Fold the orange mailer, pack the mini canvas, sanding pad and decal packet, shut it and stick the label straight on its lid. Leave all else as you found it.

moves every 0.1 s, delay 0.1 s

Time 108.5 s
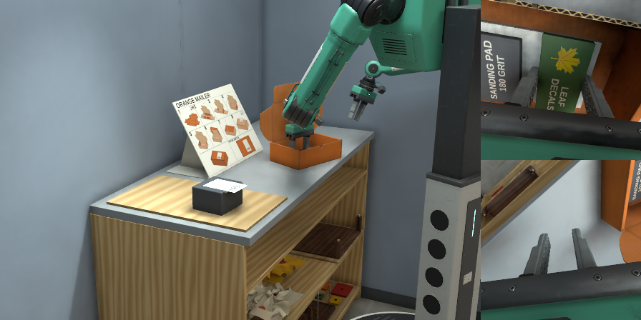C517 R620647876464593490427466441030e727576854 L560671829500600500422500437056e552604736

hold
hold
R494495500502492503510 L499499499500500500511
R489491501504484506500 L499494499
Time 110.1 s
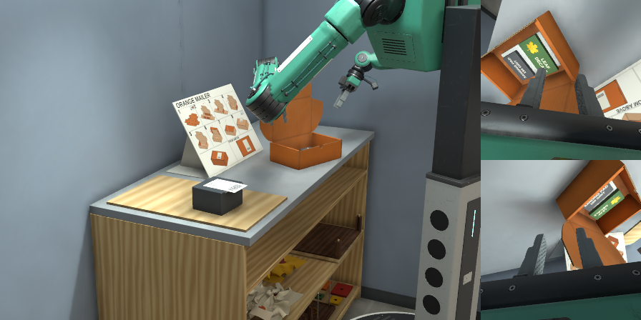C517 R602633879448580471515475404040e716577858 L536630808524594523403521514039e521590702

R488490501505482507500 L475489503515525497500
R488490501505482507500 L476491511517524497500
R489490502505482508500 L478493517519524497500
R489490501505482508500 L478494520519523497500
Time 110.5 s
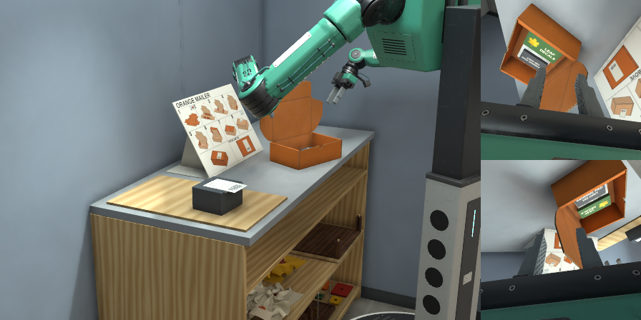C517 R597629880448577462543485411040e708577860 L525626812539585534417517553039e517586701

R489489501506482508500 L479495522519523497500
R490490500505483508500 L481495521518521498500
R494494500503490505500 L489496512512513499500
L497498502
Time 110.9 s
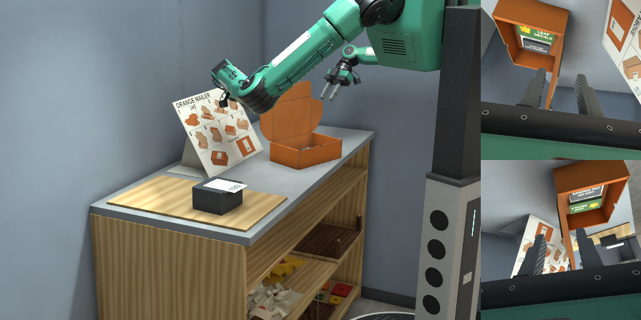C517 R592626881450574455563496423040e702577861 L517625821554574540436504577039e517585710

R502498498
R502498498500500500500
R501499499
hold
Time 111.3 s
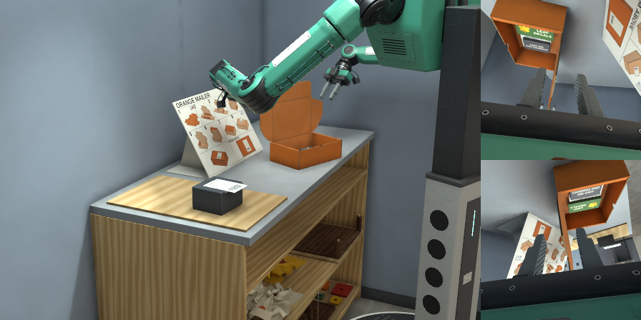C517 R592626881450574455563497423040e702577861 L517624820553574541437503577039e517585709

hold
L501500500
R500499499 L501500500
L501499500
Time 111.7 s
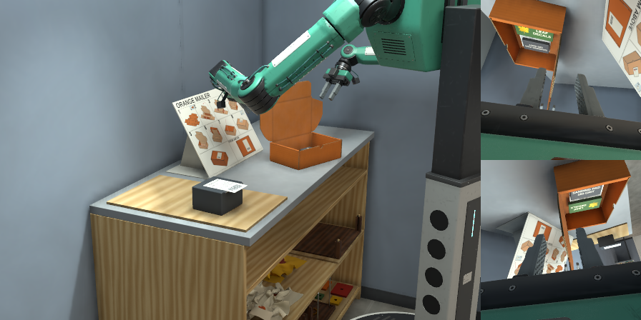C517 R592626881450574455563496423040e702577861 L517625821553574541437504577039e518586710

hold
hold
hold
R493510493e490502499 L509510504
R486522487501499500500 L518521508501499501500
